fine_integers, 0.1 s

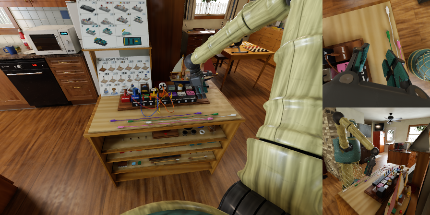R 622 -632 144, -22 -37 -90, -63 76 -16, 47. Base. Head -29 39. Camera 124 -38 620, 67 -38 -63, -49 -87 0
62234,-63232,14412,8973,-26246,4085,4719,0,0,0,-5140,6888

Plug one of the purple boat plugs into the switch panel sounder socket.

60457,-61110,12302,9041,-24530,4849,4719,0,-5,-5,-5148,6879
